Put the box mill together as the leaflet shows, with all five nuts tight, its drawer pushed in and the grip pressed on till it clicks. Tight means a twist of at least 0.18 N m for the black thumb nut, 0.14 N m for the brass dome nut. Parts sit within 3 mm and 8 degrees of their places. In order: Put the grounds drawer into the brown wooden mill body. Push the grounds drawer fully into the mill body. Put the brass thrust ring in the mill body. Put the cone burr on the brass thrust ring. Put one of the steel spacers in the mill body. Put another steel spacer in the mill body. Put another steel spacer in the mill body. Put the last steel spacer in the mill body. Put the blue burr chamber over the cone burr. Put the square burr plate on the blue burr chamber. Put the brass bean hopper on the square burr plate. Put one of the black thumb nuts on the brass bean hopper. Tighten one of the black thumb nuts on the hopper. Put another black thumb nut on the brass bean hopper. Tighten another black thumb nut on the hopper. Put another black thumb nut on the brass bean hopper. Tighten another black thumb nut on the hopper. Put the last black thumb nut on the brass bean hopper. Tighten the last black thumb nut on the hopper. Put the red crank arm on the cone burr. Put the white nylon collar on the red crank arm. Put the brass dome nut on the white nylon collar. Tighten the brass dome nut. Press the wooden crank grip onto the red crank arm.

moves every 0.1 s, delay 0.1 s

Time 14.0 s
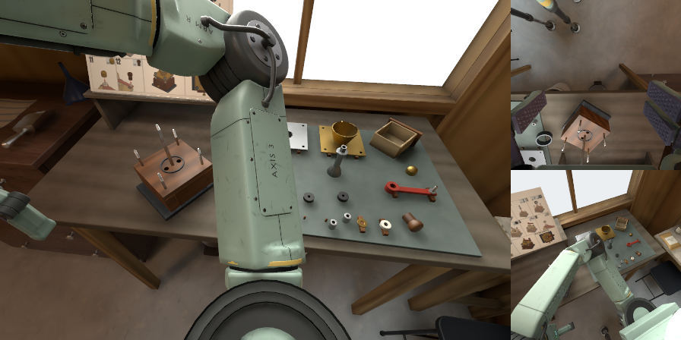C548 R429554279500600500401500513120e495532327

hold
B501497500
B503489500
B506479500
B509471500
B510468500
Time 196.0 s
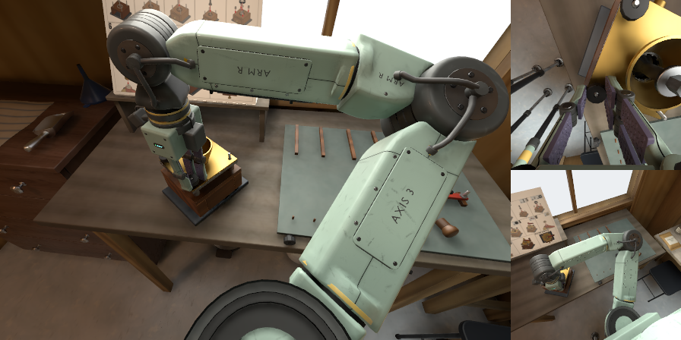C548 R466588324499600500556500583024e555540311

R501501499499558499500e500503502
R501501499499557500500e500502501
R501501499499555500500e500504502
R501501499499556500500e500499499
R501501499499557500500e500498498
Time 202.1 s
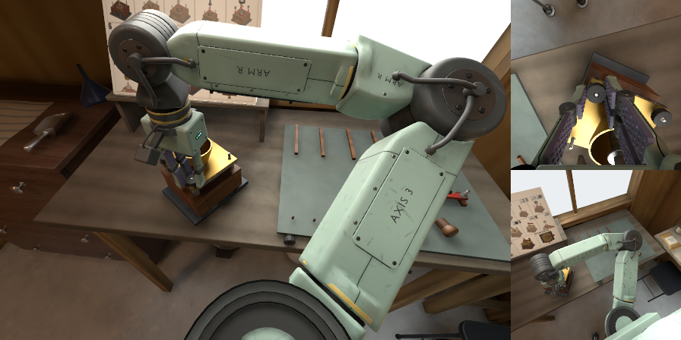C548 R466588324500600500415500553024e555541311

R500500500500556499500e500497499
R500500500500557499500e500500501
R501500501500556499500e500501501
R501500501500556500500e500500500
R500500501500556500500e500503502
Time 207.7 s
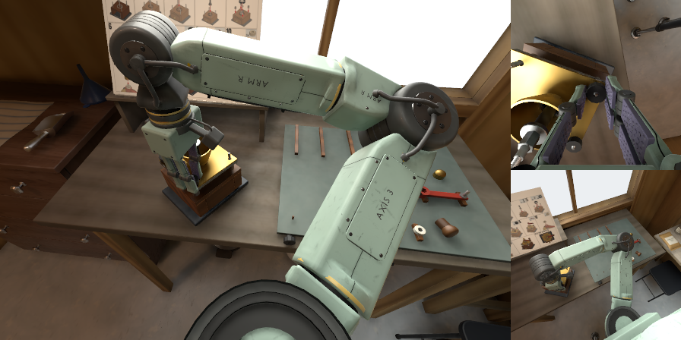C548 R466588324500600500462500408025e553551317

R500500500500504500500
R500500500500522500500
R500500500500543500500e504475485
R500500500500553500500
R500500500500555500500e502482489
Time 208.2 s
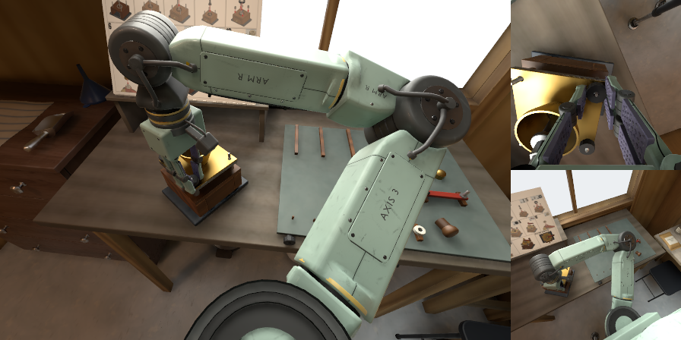C548 R466588324500600500421500439024e554542312

R500500500500555500500e501490494
R500500500500556500500e500495497
R500500500500557500500e500501500
R500500500500555500500e500504503
R500500500500557500500e500498499
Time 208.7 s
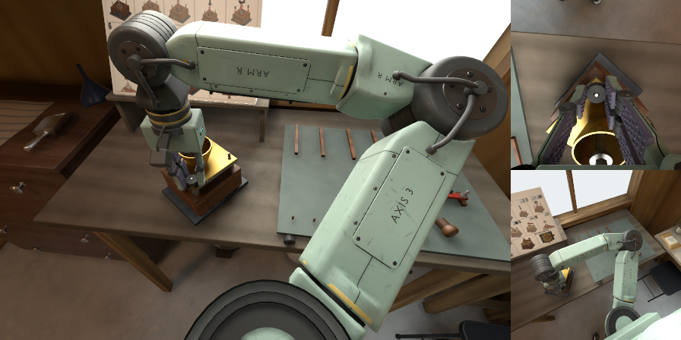C548 R466588324500600500403500524024e555541311

R500500500500557500500e500498499
R500500500500556500500e500501500
R500500500500555500500e500501501
R500500500500555500500e500500500
R500500500500556500500e500503502
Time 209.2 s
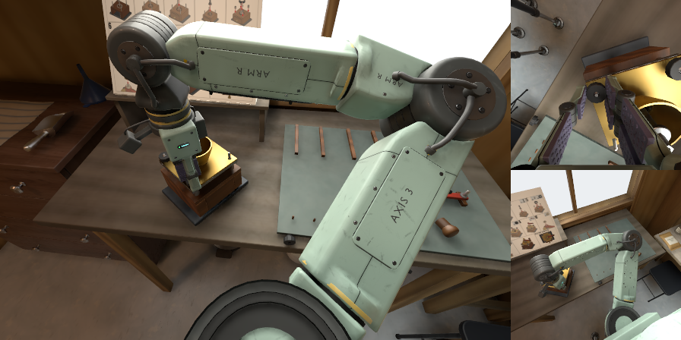C548 R466588324500600500470500595024e555540311

R500500500500556500500e500498499
R500500500500555500500e500496498
R500500500500557500500e500500500
R500500501500557500500e500504502
R500500501500556500500e500502501
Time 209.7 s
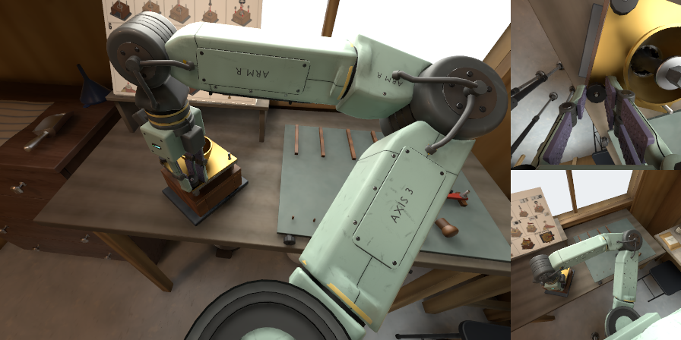C548 R466588324500600500565500576024e555540311

R500500501500557500500e500500500
R500500501500556500500e500499500
R500500501500556500500e501498499
R500500501500556500500e501499499
R500500501500557500500e500502501
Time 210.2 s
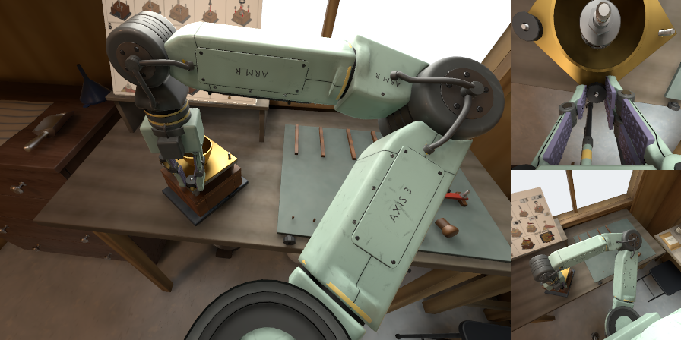C548 R466588324500600500597500475024e554540311

R500500500500556500500e500505503
R501500500500557500500e501498498
R501500500500556500500
R501501500500552500510e501489492
R500501500500533500500e500500500
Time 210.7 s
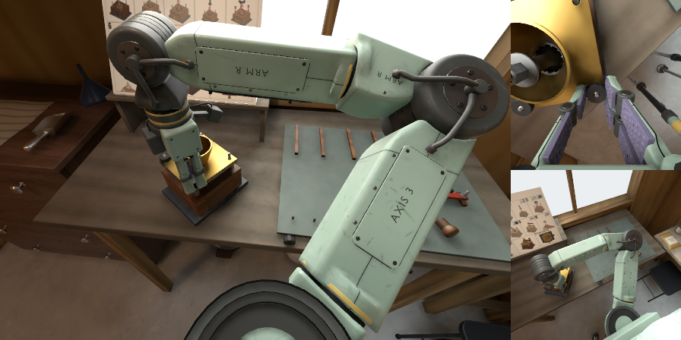C548 R466588324500600500540500408024e555537309

R500500500500514500500
hold
hold
hold
hold
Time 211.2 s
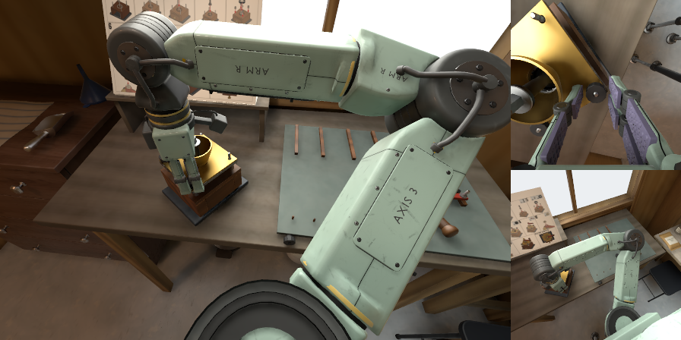C548 R466588324500600500520500402034e555537309

R500500500500477500500
R500500500500455500500e498527517
R500501500500445500500
R500501500500446500500e497521513
R500500499500445500500e498513508
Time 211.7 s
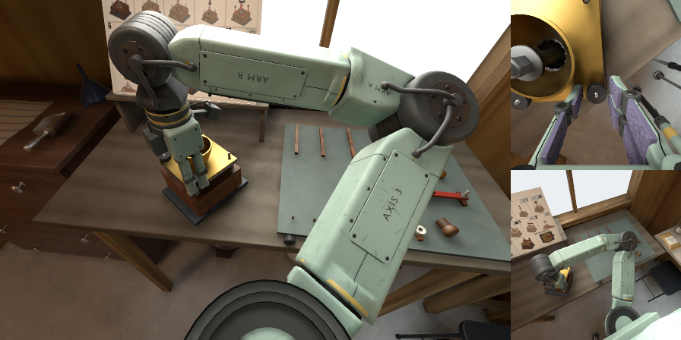C548 R466588324500600500580500439034e554548315

R501500499500445500500e499503502
R501500498500444500500e500503501
R501500497500445500500e501501500
R501500497500444500500e502497497
R502500499500444500500e502500499
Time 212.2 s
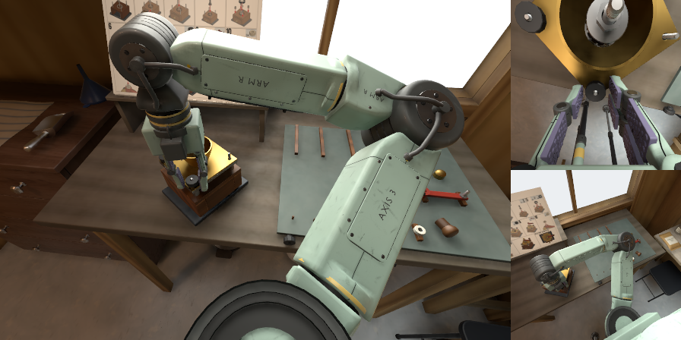C548 R466588323500600500594500534034e554549316

R502500500500445500500e501502500
R501500501500446500500e501499499
R500500502500445500500e501495497
R499500502500444501500e498501501
R498500501500444501500e499500501
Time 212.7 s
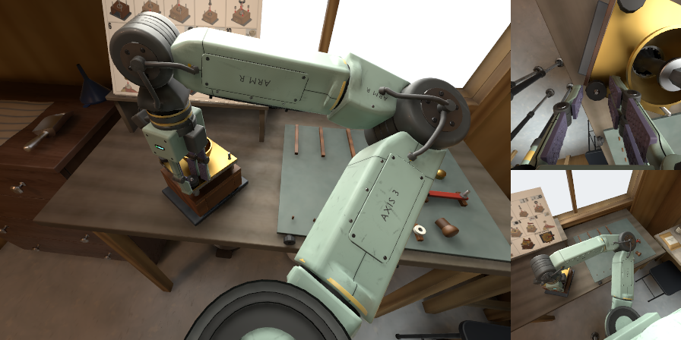C548 R467588324500600500523500597034e554549316

R497500500500444500500e497501503
R498500499500445500500e497500502
R498500499500445500500e499498500
R500500499500446500500e500500500
R501500499500446500500e501501500
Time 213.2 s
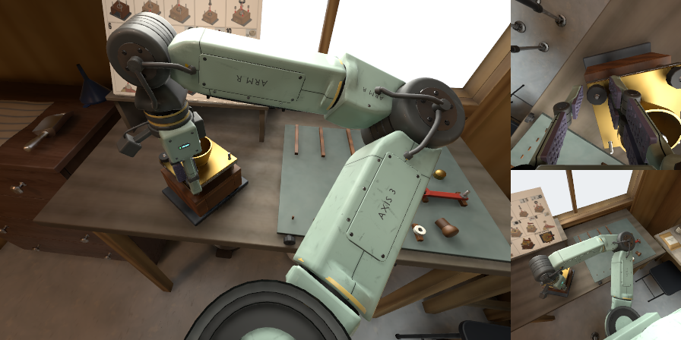C548 R466588323500600500430500572034e553549317

R501500500500445500500e502498498
R501500501500444500500e501501500
R501500503500444500500e502502500
R500500504500446501500e501498498
R500500503500445500500e500500500
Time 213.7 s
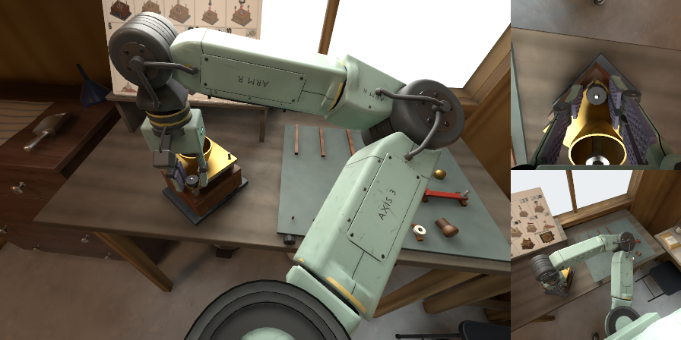C548 R466588324500600500402500480034e554549316

R500500501500444500500e499503502
R499500500500444500500e498507505
R499500500500448500465e499502502
R500500500500467500500
hold
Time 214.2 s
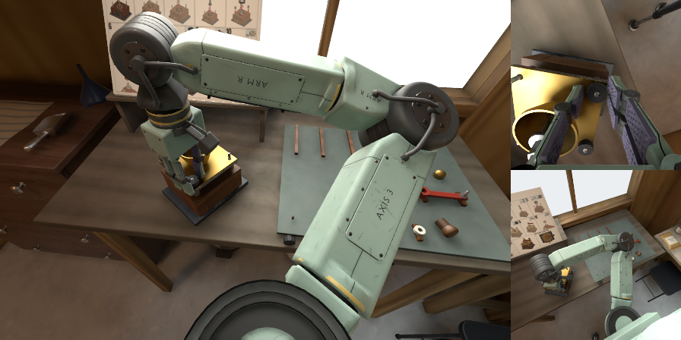C548 R466589324500600500453500411027e553551317

R500500500
hold
hold
R500500500500504500500
R501500500500522500500e503485491
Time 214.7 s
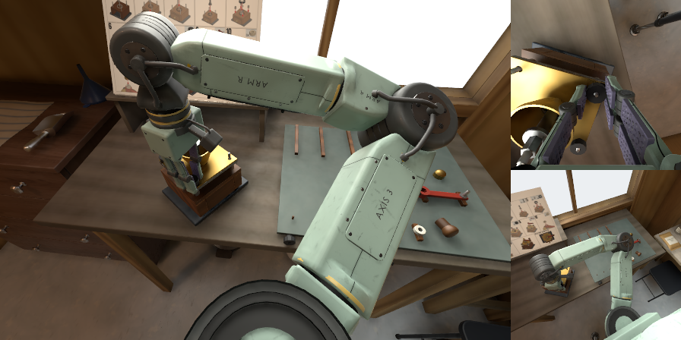C548 R466589324500600500453500412024e553551317

R501500501500543500500
R501500501500553499500
R501500501500555499500e501483490
R501500500500556499500e501489493
R501500500501556499500e500495497
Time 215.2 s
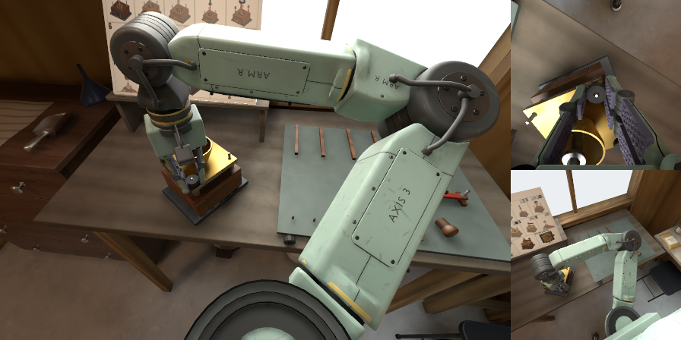C548 R466589324500600499402499479024e555541311

R500500500501557499500e500500501
R500500501500555499500e500497499
R500500501500555500500e500496498
R500500501500555499500e500501501
R500500501500556499500e499503503
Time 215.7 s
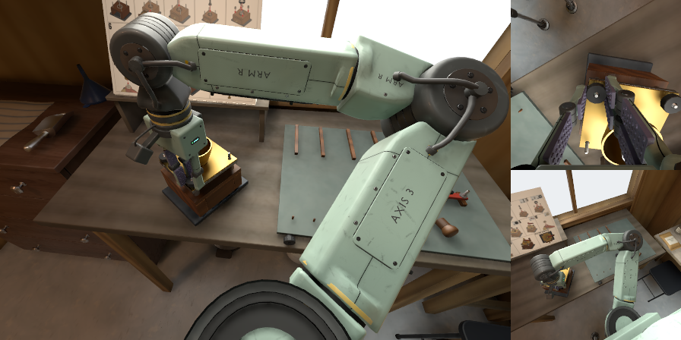C548 R466589324500600500430500572024e555540311

R500500501500556500500e500498499
R500500501500555500500e500498499
R500500501500556500500e500501501
R500500501500555500500e499501501
R500500501500556499500e499500501
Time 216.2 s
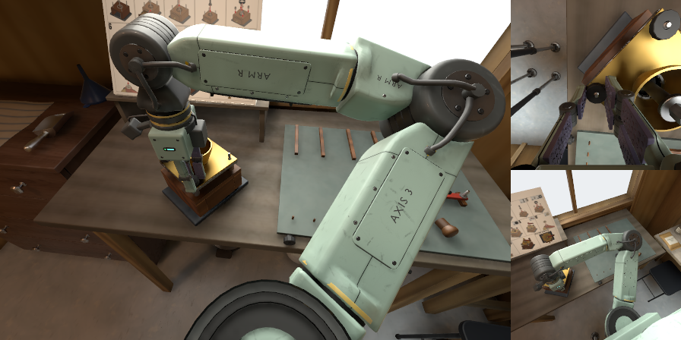C548 R466589324500600500522500597024e555541311

R500500501500556499500e499499500
R501500501500557500500e500498499
R501499500500557500500e501499499
R501499499500556500500e500502501
R501499499499557500500e500499499
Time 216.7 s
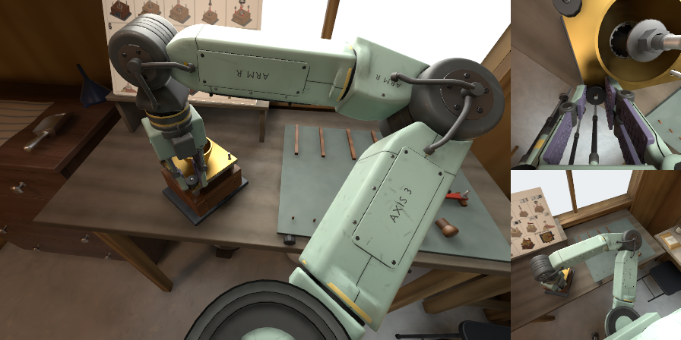C548 R466589324500600501594500535024e555541311

R501500499499558500500e500496498
R500500500500557500500e500500500
R501500501500553499500e499501501
R500500500500533500500e499502501
R500499499500513500500
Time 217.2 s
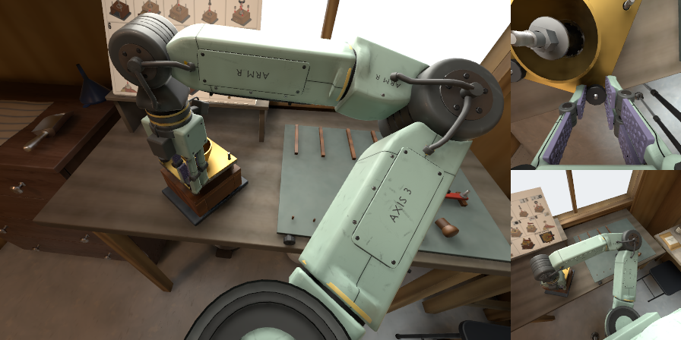C548 R466589324500600500587500450025e555541311

R499499499500504500500
hold
hold
R499499500500516500500e500494497
R500499500500530500500e500499500
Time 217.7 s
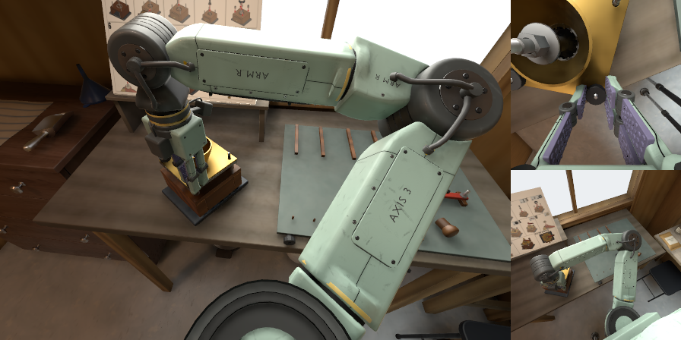C548 R466589324500600500581500442024e554540311

R500499500500537500500
R500500500500537500500e501491494
R500500500500537500500e501497498
R500499500500534500500e500499499
R499499500500522501500
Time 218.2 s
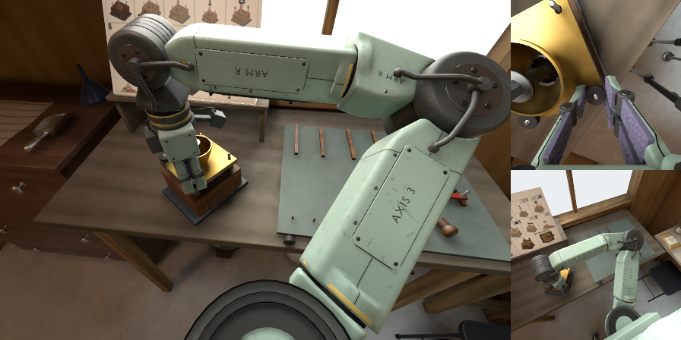C548 R466589324501600500530500405024e554538310

R499499500500510501510
R499499501500503500509
hold
hold
hold
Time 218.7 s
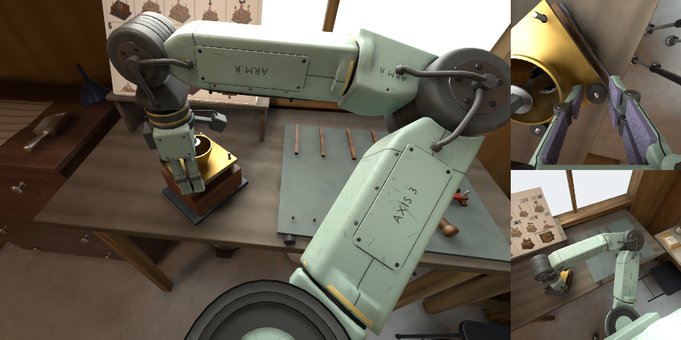C548 R466589324500600500522500402034e554537309

hold
R500491500
R500479500
R500462500
R502455499500498500508
R516470498500489500500e508504496
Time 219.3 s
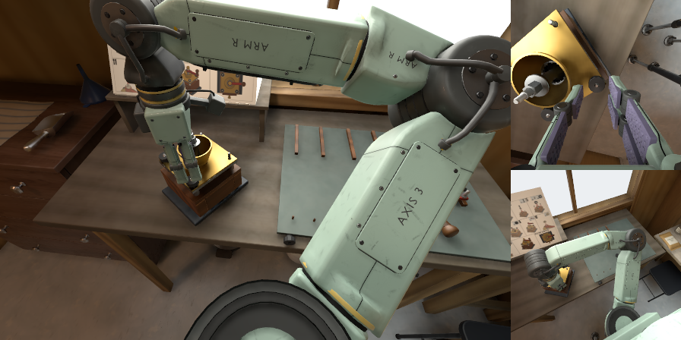C548 R466575324500600500523500403035e553532307

R533492498500479500500
R547509501499472500500
R553516502499469500500e540531476
R554519502500468500500e541519460
R554519501500468499500e538511452
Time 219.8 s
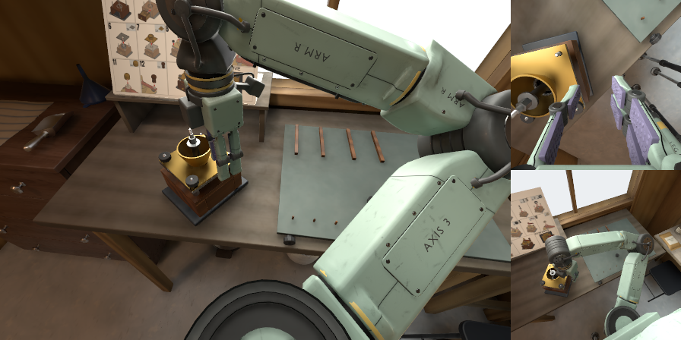C548 R489578324499600500565501424042e570545297

R555518502500467499500e533510450
R555518503500467499500e528507448
R553518502500468500500e523507448
R554518502500468499500e518505449
R554518502500467499500e514502449
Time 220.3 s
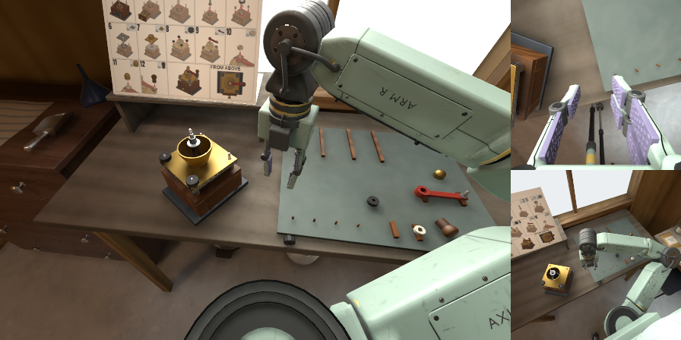C548 R520588326500600500598500478042e585550270

R555517502500467499500e510502452
R555517502500467500500e508505456
R553517502500468500500e506509465
R554518502501468499500e503507468
R555518503501467499500e501503471
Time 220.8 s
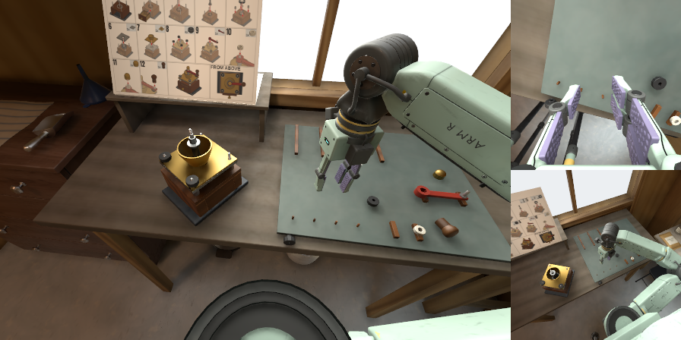C548 R546596327499600499595501530042e588554249

R555518503501467499500e500503476
R553518503500468499500
R545520502500473499500
R533521502500480500500
R517514501500489499500
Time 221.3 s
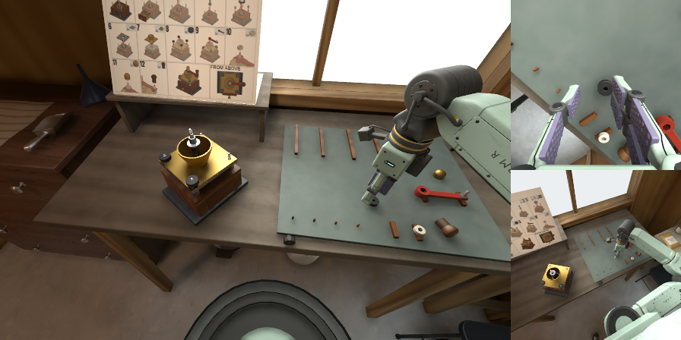C548 R570607328499600499569501572042e590561241

R506505501
R500500501501499499500
hold
hold
R499505500
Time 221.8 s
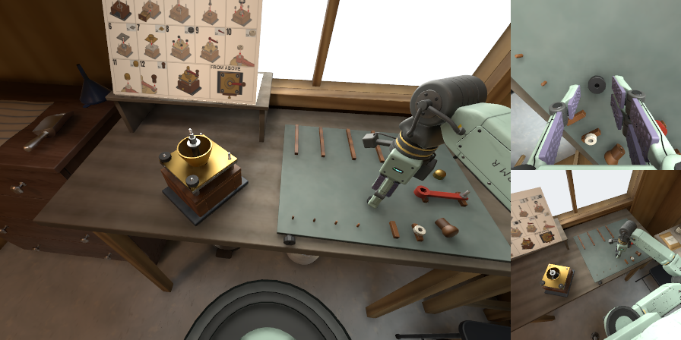C548 R572608328500600500566500575042e590562240

R499511501
R500514501
R500513502
R500508501
hold
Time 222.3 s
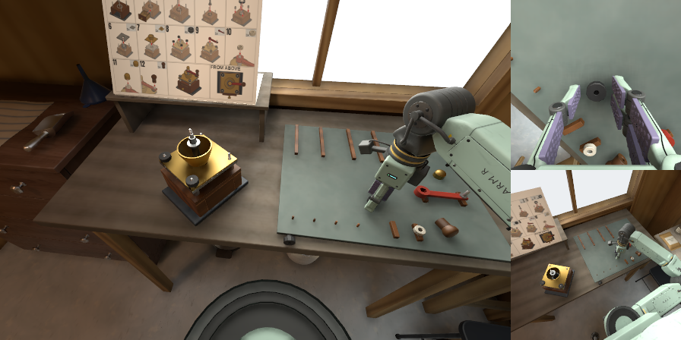C548 R572614328500600500566500575042e590565241

R500500500
hold
R500500500500500500460
R500500500500500500460
R500500500500500500460
hold
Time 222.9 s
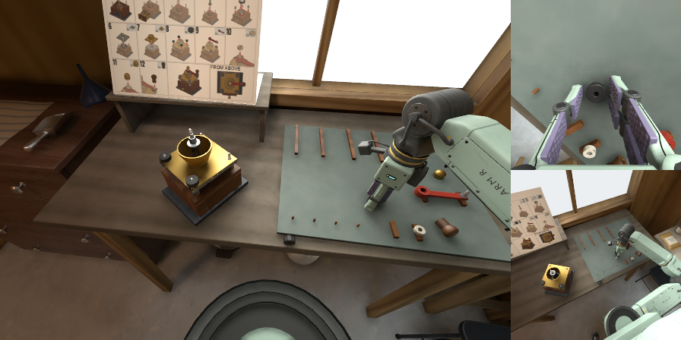C548 R572614328500600500566500575027e590565241

hold
hold
hold
hold
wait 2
R486490506500490500500
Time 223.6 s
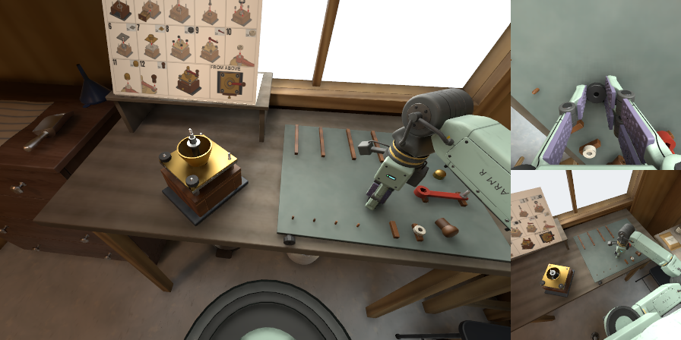C548 R571614328500600500565500576024e590565241

R472480512500480500500
R460479517500472500500
R456483519500468500500e495477532
R454485519500466500500e493476535
R454485519500467501500
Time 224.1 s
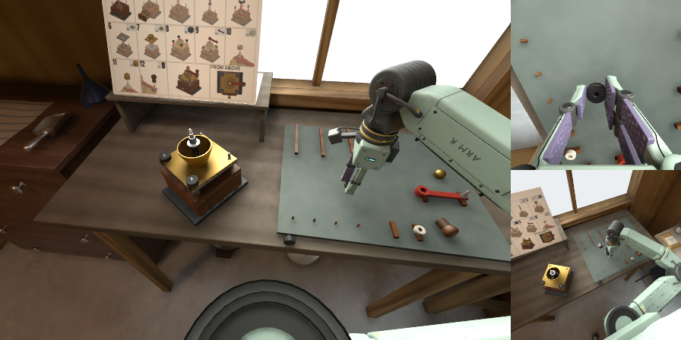C548 R552604337501600500522500598024e589556255

R454486520500467501500
R453485521500466501500
R452485521500465500500
R453485519500466500500
R454485519500467500500
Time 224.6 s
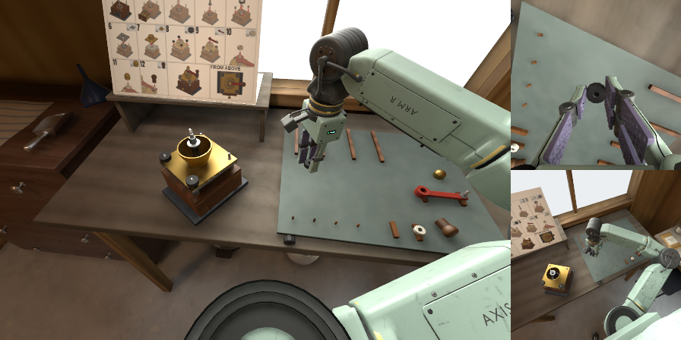C548 R528597347500600500462501592024e583554278

R453485520500466501500
R453485521501466501500
R452485520501466501500e473494541
R453486519500467500500e469481534
R454486519500467500500e467481532
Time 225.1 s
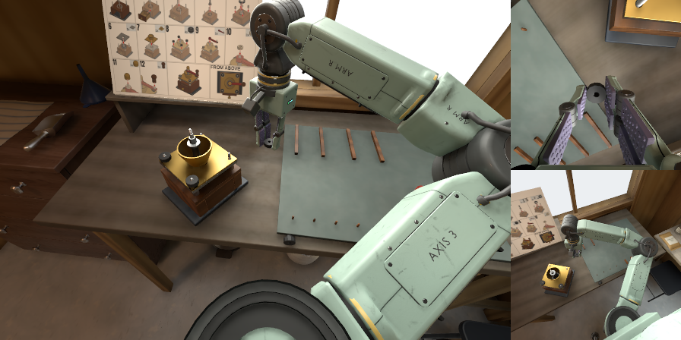C548 R503589357500600499415500553024e569549300

R454485520501466500500e465490534
R454485520501466501500e464497535
R454486519501466501500
R453486515501466501500
R456488501500466500500
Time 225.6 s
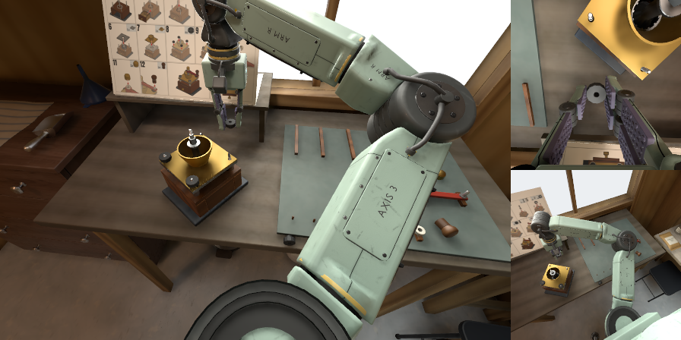C548 R478581367500600499400499493024e549546318

R461491487500468500500
R472499483501475500500
R483506486501484500500
R493507492500493501500
R498503497499498501500
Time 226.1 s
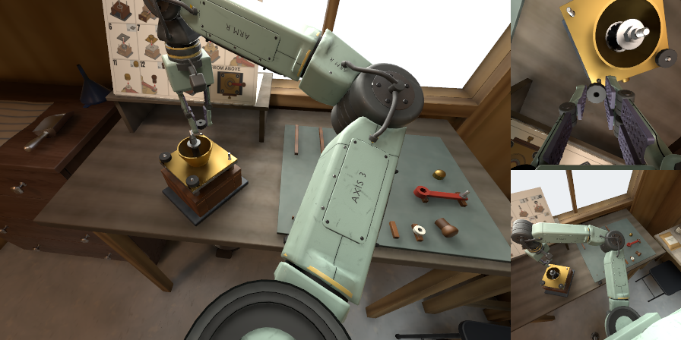C548 R465581361500600500410500456024e542547323

hold
R500500500
hold
R499503500
R499505499
R499507499
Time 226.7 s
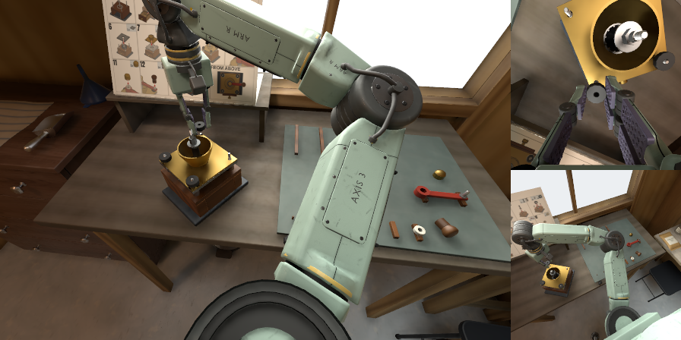C548 R465582361500600499410499456024e542548323

R500508500
R500508500
R500506500
R500504500
hold
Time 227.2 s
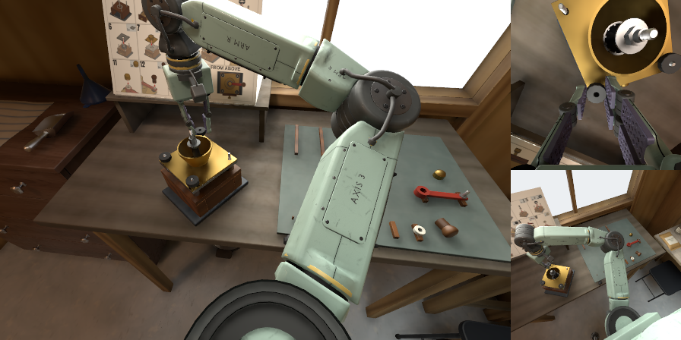C548 R465585361500600499410500456024e543550323

hold
hold
R500502500
R500504500
R500506500
R500505500500504500500
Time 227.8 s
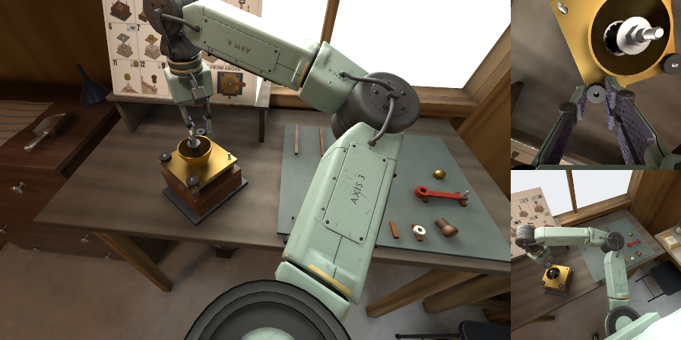C548 R465587361500600499410499456024e543551324

R500503500500522499500
R500501499500542500500
R500500499500553500500
R500500499500555500500
R500500499500556500500
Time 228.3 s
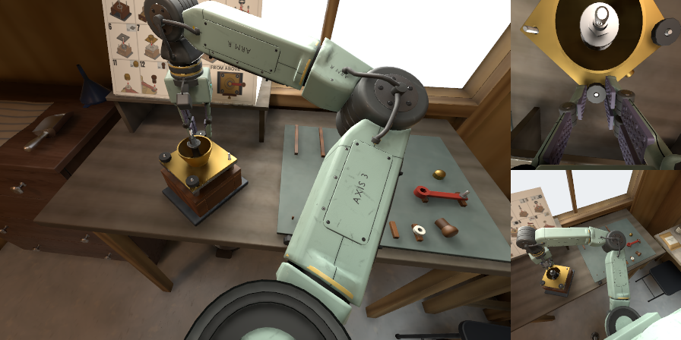C548 R465588361500600500401500514024e544545321

R500500499500556500500
R500500499500555500500e500493496
R501500499500555500500
R501500499499555500500e500501500
R501500499499555500500e500499500
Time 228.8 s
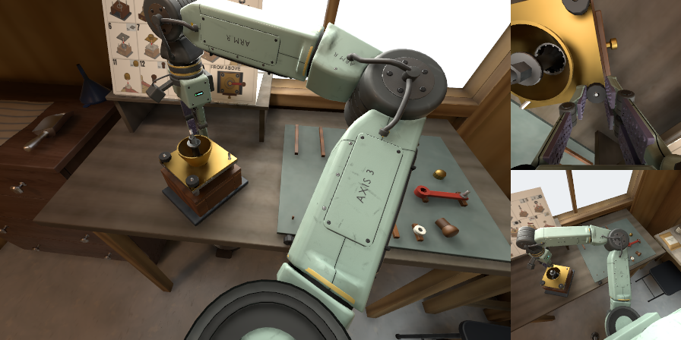C548 R465588360500600500460500591024e544540319

R500500499499555500500e500504502
R501501499500555499500e500500500
R501501499499556499500e500504502
R501501499499556500500e500499500
R501501499499556500500e500500500
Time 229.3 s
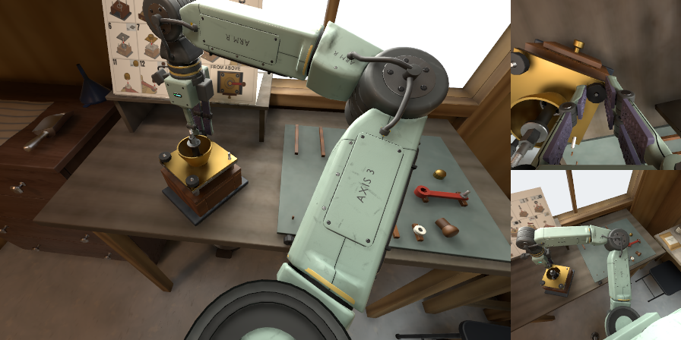C548 R465588361500600500555500583024e544541319

R501501499499555500500e500500500
R501501499499556500500e499503502
R501501499499555500500e500502501
R500501499499555500500e499498499
R500501498499556500500e500500500
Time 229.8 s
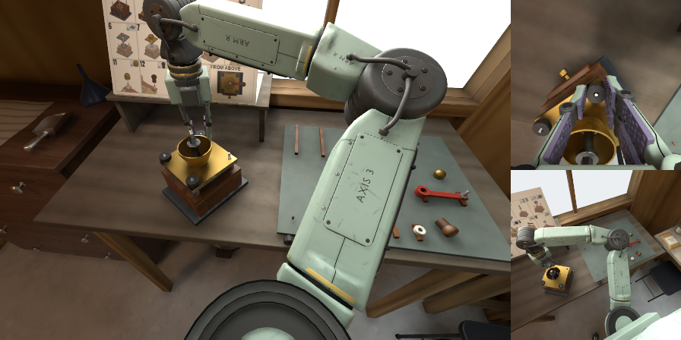C548 R465588361500600500600500499024e544540319

R500501499499556500500e501501500
R500501499499555500500e500504502
R500501499499555500500e500502501
R500501499499556500500e501504502
R500501499499555500500
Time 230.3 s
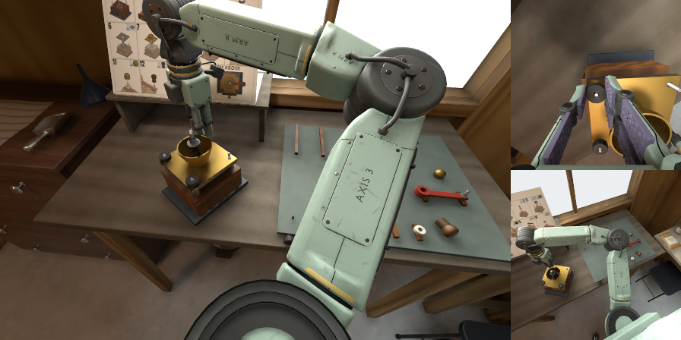C548 R465588361500600500552500414024e544541319

R500501499500550500510e499490495
R500501499500532500500
R500501499499513500500
hold
R500500500500500500500
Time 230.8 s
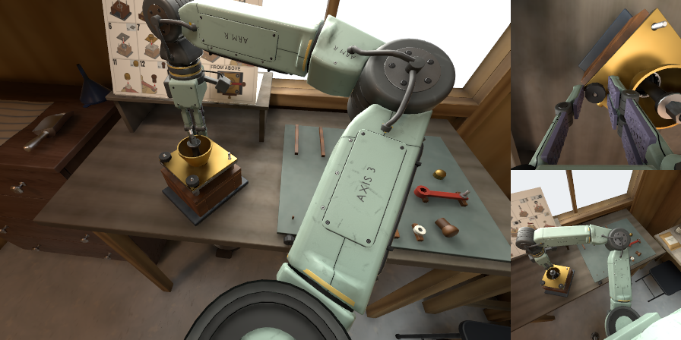C548 R465588361500600500495500400034e543538318

hold
hold
R501500501500478500500
R502500502500455500500
R502500503500445500500
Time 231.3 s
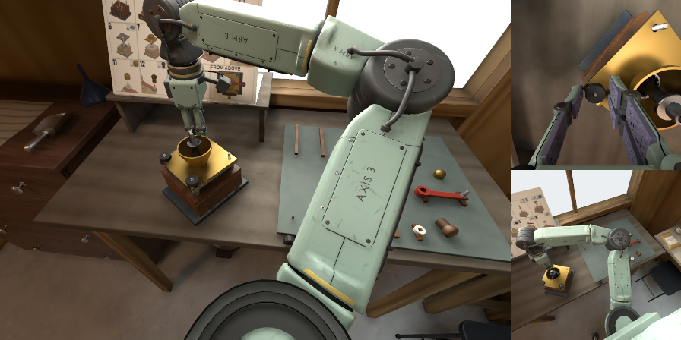C548 R465588361500600500516500401034e544541319

R500500503500444500500
R502500502500445500500e500520509
R503500501500445501500
R499500499500444500500
R497500498500445500500e499501501
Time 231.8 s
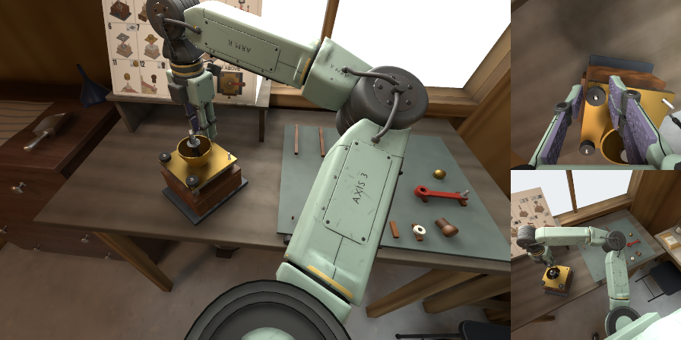C548 R465588362499600500592500461034e543550323

R499500497500445500500
R501500497500444500500e501499499
R500500498500444500500e501499499
R500500499500444500500e500500500
R500500500500445500500e501498499
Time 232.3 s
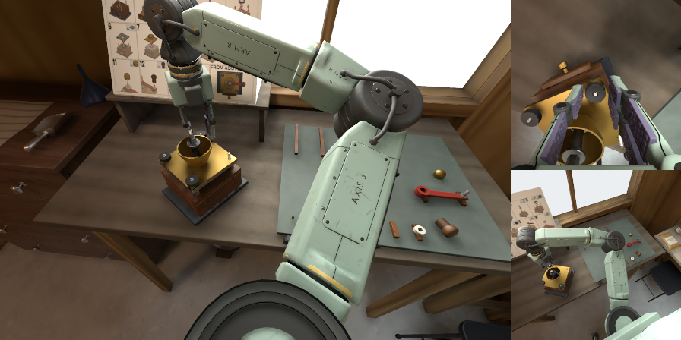C548 R465588361500600500583500556034e544550323

R500500501500445500500
R500499500500444500500e501500499
R500500500500445501500e501499499
R501500500500445500500e501500499
R501500500500445500500e500497499
